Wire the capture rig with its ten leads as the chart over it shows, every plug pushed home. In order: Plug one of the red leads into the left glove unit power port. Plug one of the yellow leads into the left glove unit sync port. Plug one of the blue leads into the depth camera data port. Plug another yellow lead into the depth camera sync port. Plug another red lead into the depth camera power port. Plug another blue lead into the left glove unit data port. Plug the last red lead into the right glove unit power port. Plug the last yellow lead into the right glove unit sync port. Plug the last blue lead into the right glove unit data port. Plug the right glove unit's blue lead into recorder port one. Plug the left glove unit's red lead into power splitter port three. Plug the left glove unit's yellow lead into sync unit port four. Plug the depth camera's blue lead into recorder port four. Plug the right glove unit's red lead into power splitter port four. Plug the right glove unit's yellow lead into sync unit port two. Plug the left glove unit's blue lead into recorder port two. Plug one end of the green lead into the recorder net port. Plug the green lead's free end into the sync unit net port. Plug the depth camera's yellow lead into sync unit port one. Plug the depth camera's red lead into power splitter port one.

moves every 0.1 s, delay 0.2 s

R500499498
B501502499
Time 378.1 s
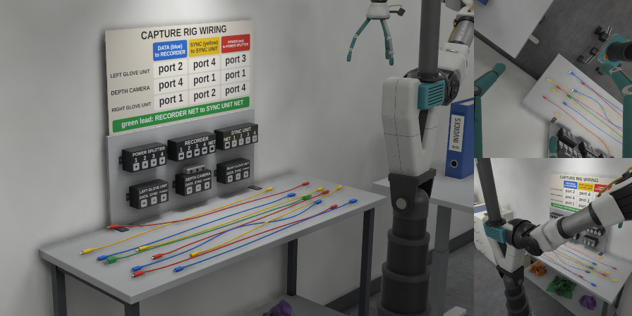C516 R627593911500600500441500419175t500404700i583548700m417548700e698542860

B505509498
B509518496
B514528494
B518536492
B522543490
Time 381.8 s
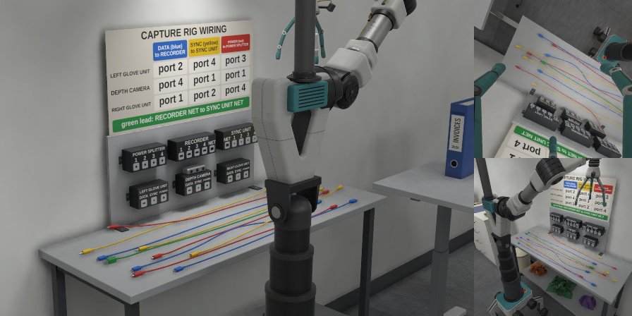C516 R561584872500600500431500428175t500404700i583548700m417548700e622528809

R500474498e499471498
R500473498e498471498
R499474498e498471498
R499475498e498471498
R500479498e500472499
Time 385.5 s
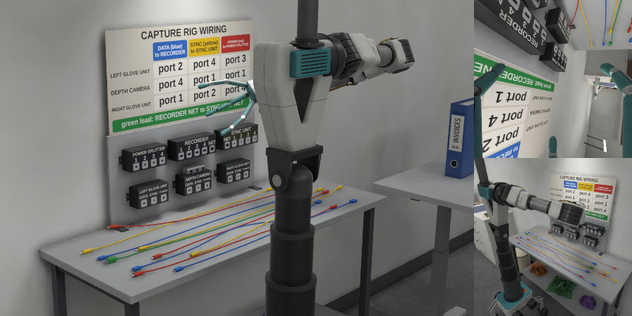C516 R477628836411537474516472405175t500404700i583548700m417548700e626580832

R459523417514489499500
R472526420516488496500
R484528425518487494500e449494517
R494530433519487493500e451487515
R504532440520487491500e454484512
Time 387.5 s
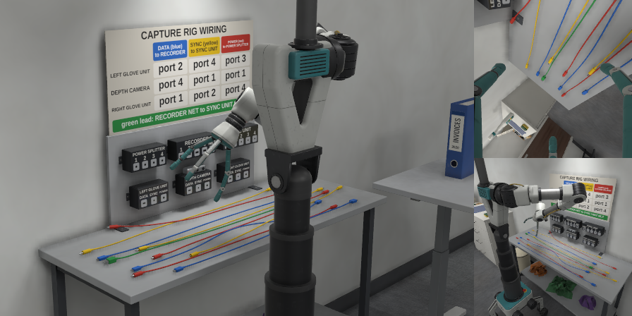C516 R471667769442577471568525431175t500404700i583548700m417548700e566570849

R499498497
hold
R499498497
hold
R500499498
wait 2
R497502500498505501500t500504500i496498500m504498500
R493506502497511501500t500505500
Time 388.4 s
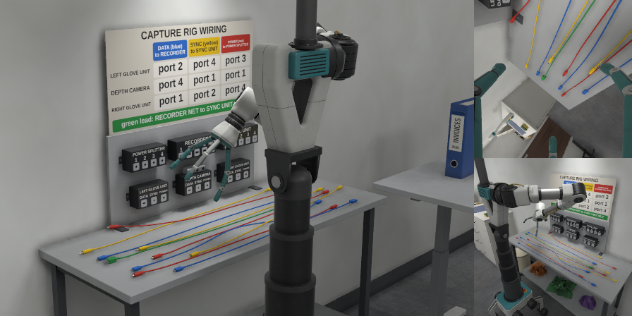C516 R471667769442577472567525431175t500404700i583548700m417548700e566570849

R490510505495516501500t500505500i496498500m504498500
R488511506494519502500t500505500i496498500m504498500
R486512506493521502500t500505500i496498500m504498500
R486512506493522502500t500504500i497498500m503498500
R485512506493522502500t500504500i497498500m503498500
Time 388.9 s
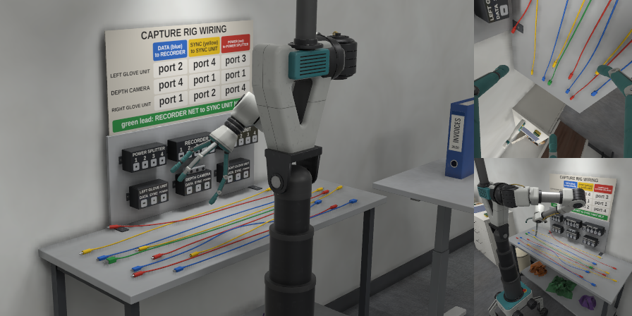C516 R467669771438575477555522420166t500411700i577545700m423545700e568580849

R485512506493522502500t500504500i497498500m503498500
R485512506493522502500t500504500i497498500m503498500
R485512506493522503500t500504500i497498500m503498500
R485511506493522503500t500504500i497498500m503498500e494530489
R485512506493522502500t500504500i497498500m503498500
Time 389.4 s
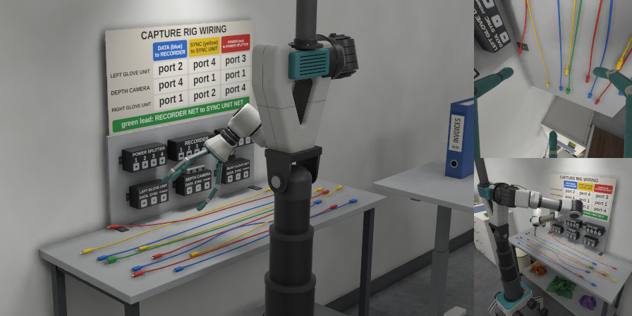C516 R460675775430571492523511403151t500419700i571541700m429541700e566599845

R485511506493522502500t500504500i497498500m503498500
R485512505493522502500t500504500i497498500m503498500
R484512505493522502500t500504500i497498500m503498500
R484512506493522502500t500504500i497498500m503498500
R484511506493522502500t500504500i497498500m504498500
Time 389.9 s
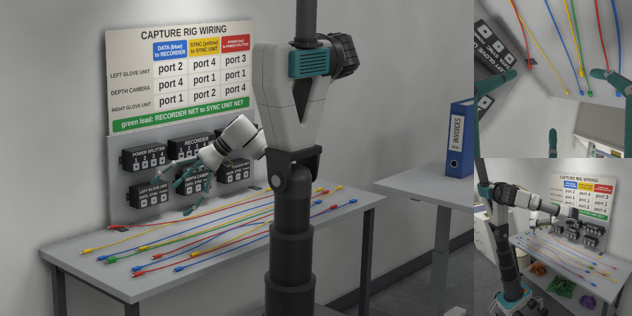C516 R454680779428569506493502400140t500425700i567538700m433538700e562609841

R484511506493522502500t500504500i496498500e484524484
R484512506494522502500t500504500m504498500e482523483
R484512506494522502500t500504500i496498500m504498500e482522482
R483511506493522502500t500504500i496498500e483522481
R484511506493522502500t500504500m504498500e483521481
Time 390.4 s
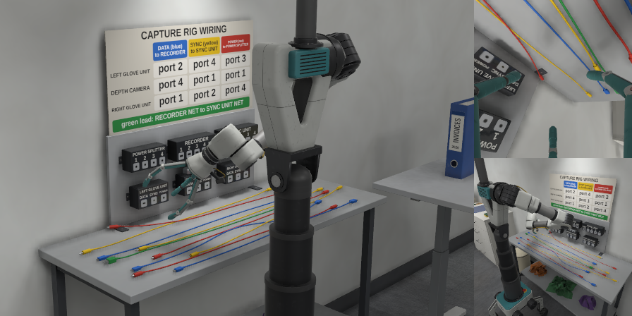C516 R446686784432569524458490410126t500432700i561535700m439535700e553622832

R484511506493522502500t500504500i496498500m504498500
R483511507493522502500t500504500i496498500m504498500
R483511507493522501500t500504500i496498500m504498500
R483511507493522501500t500505500i496498500m504498500
R483511506493522502500t500505500i496498500m504498500
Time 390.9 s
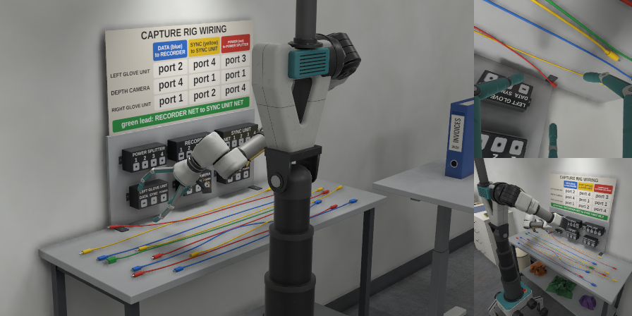C516 R439692788440571537432479430113t500439700i555532700m445532700e545631823

R483511506493522502500t500505500i496498500m504497500
R483511507493522502500t500505500i496497500m504497500e480511478
R483510507494521502500t500505500i496497500m504497500
R485509507494519502500t500505500i496497500m504498500
R488508505495516501500t500505500i496498500m504498500
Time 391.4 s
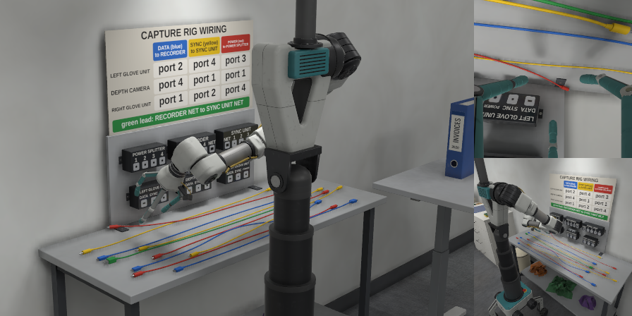C516 R433697792451574546415472455100t500446700i550529700m451528700e539637815

R493504503497510501500t500505500i496498500m504498500
Rt500505500i496498500m504498500
R499500499t500505500i496498500m504498500
R499499499500500500500t500505500i496498500m504497500
Rt500505500i496497500m504497500
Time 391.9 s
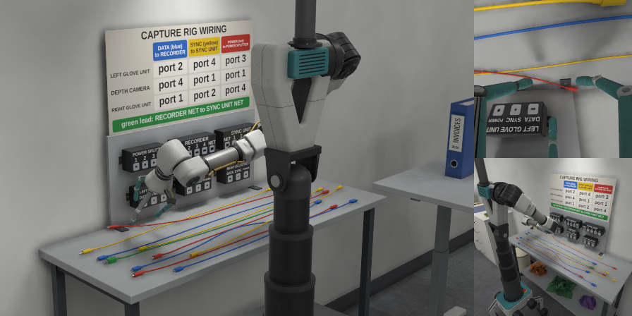C516 R429700794460577550408468476085t500454700i544525700m457525700e533640808

Rt500505500i496497500m504497500
Rt500505500i496497500m505498500
Rt500505500i495498500m505498500
Rt500505500i495498500m505498500
Rt500506500i495498500m504497500
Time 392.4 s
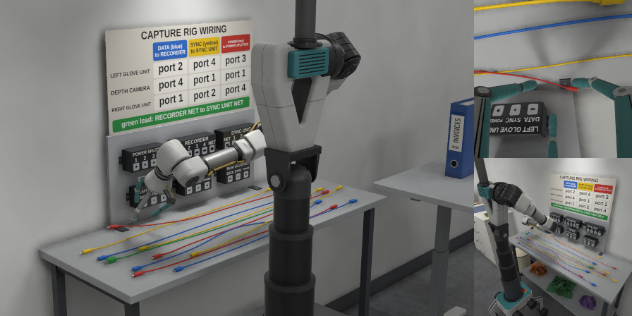C516 R429700795460577550408468476068t500463700i537521700m464521700e533640808

Rt500506500i495497500m504497500
Rt500506500i495497500m505497500
Rt500506500i495497500m505497500
Rt500506500i495497500m505497500
Rt500506500i495497500m505497500
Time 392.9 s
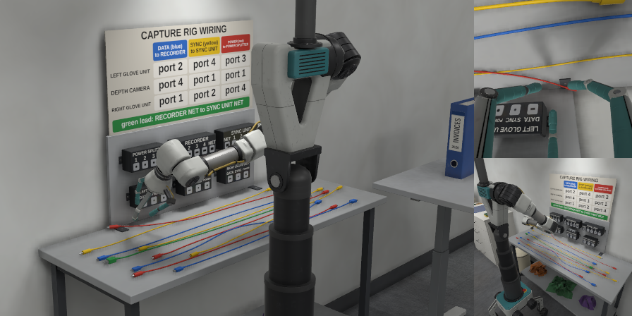C516 R429700795460577550408468476050t500473700i529517700m471517700e533640808

Rt500506500i495497500m505497500
Rt500506500i495497500m505497500
Rt500506500i495497500m505497500
Rt500506500i495497500m505497500
Rt500506500i495497500m505497500
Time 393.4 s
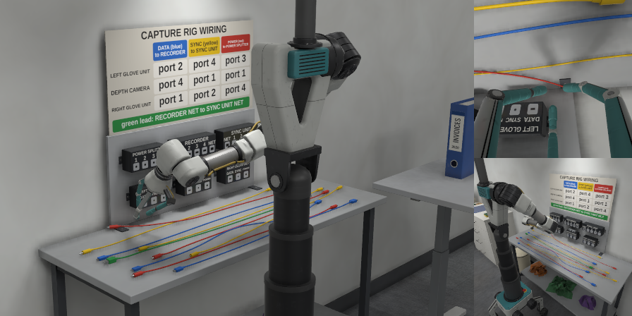C516 R429700795460577550408468476031t500483700i521512700m479512700e533640808

Rt500506500i495497500m505497500
Rt500506500i495497500m505497500
Rt500506500i495497500m505497500
Rt500505500i495497500m505497500
Ri495497500m505497500
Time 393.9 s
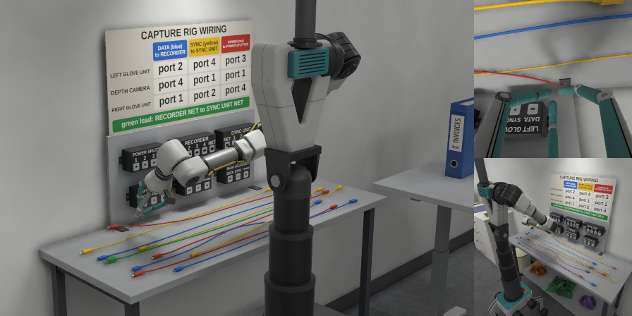C516 R429700795460577550408468476012t500493700i513508700m487507700e533640808

R500500499i495497500m505497500
R497502503i495497500m505497500
R493506507i495497500m506497500
R488510514t500503499i496497498m504498498
R484514519t500506498i493496497m507496497
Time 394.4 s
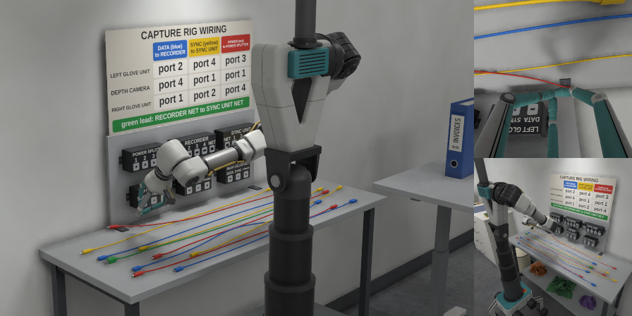C516 R429700795460577550408468476001t500496700i507505700m493504700e533640808

R482516523
R481517525m507496497e492494501
R481516524t500505498e491494500
R482516522e490495499
R485515517
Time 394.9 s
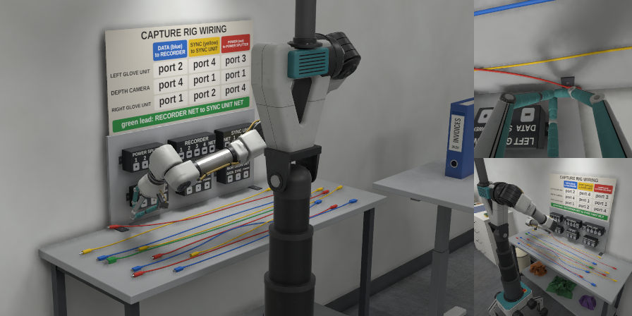C516 R421707804460577551408468476000t500497700i506504700m494504700e529638807

R489514512
R494513507m506496497
R497510502
R499508500t500504498
R500505499m506497498
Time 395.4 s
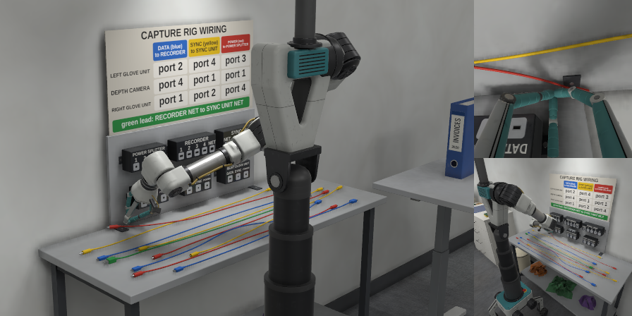C516 R416714811460577550408468476000t500497700i506504700m494504700e527638805

Rt500516494i483490492m518490492
Rt500533483i462477476m538478476
Rt500548470i446467456m555467456
Ri446466455m555466455
Rt500545472i447465456
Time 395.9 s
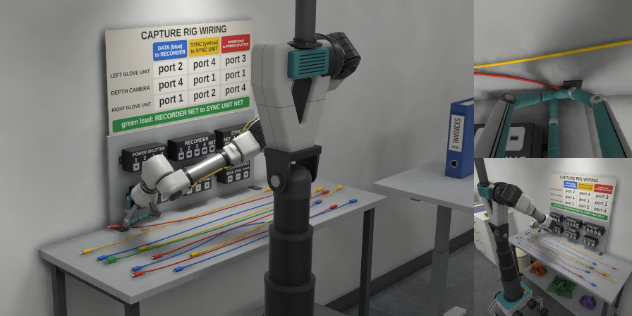C516 R415716811460577550408468476000t500499698i503505699m496504699e527638805

Rt500543474i452462458
Rt500515492i500484500m516499494
Rt500507498i508489508m511504502
R502499497t500503501i512491510m507506505
R504501496t500500501i513491507m506506502
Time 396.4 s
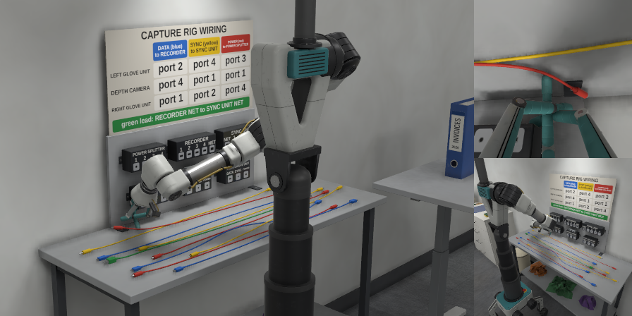C516 R415716811460577550408468476062t500530683i456491672m526475676e527638805

R506502493t500497503i516493509m503509504
R508503491t500493505i521495511m499511506
R510503488t500489507i525498514m495513508
R511504486t500485508i530500515m491516509
R511504485t500483508i533502515m488518509
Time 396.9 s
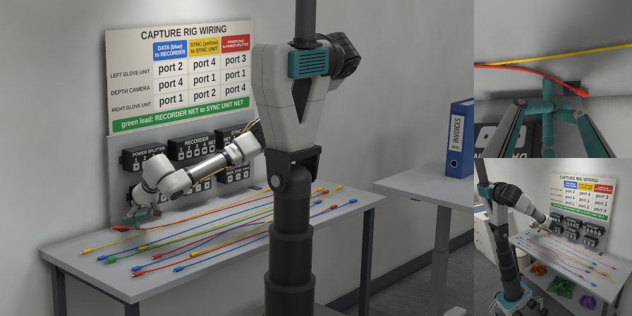C516 R417715809460577550408468476054t500527687i459493679m522477685e528639805

R511503485i526499511m492516507
R510501486t500491504m497513504
R508500487i517496506e503502500
R506500490e501500500
R503500493
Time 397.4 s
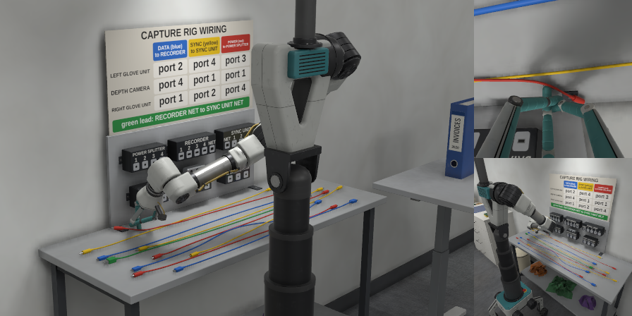C516 R421716803460577550408468476024t500514694i476500690m507484694e531641804

R500496497
R499492499i516495506
R497486501m502511502
R496481502t500496502i515494505m503510501
R496478502t500497501i513494504m504509500
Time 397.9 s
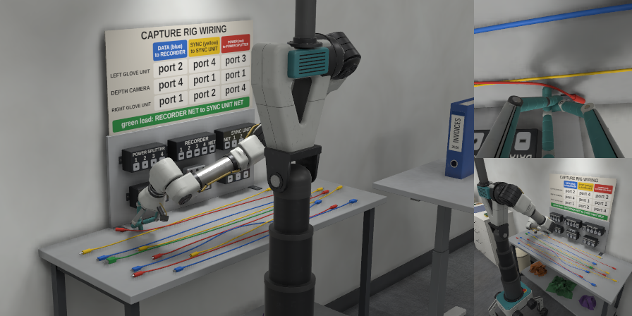C516 R422715801460577550408468476023t500513694i477500690m506485694e531641804

R497477500t500498501i512493504m506509500
R499483498t500499500i511492503m507508499
Rt500484505i526501509m491517506
hold
Ri525501509
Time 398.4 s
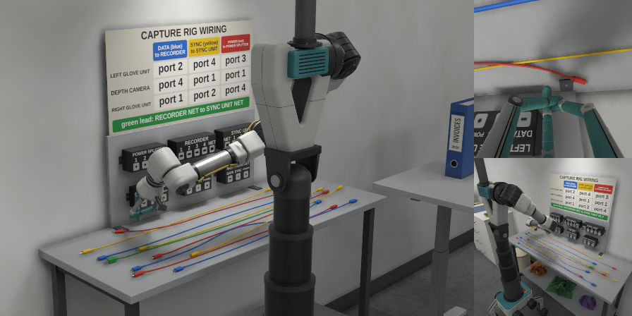C516 R421707802460577550408468476023t500514694i476500690m507484693e530639807

R499499499
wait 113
Ri515502506m497510503
R500500499500501500500t500491503i518500506m497512503
R500502500t500486503i521502506m494514503
R499504500t500483503i525504506m491516503
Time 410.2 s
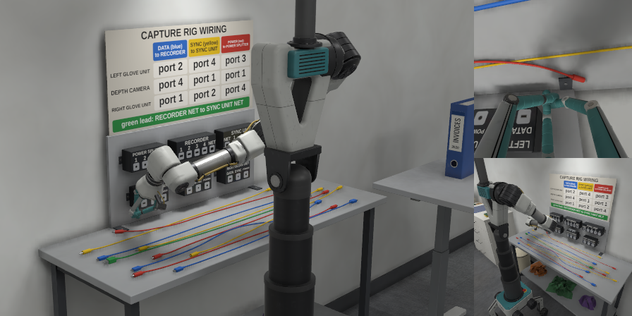C516 R421707802460577550408468476009t500505697i485503694m498488697e530639806

R499506500t500482503i526505506m490517503
R499508500i522502505
R499510500m499506500
R499511500
R499512500e499501499
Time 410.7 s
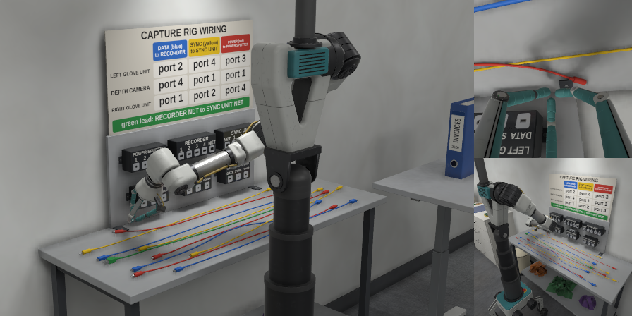C516 R421710803461577551408468477013t500487699i510507699m488504699e530640805

R499512499e499501499
R499511499e499501498
R500508498
R501505498
R503502495
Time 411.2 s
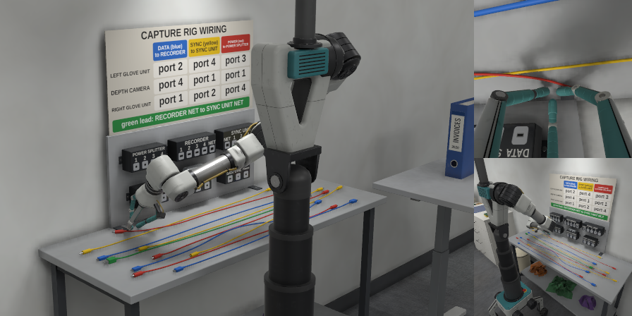C516 R420715803461577551408468477013t500487699i511507699m488506699e529640804

R505500493i501500501
R507500491
R508500489i502499501
R508500490
R507500490
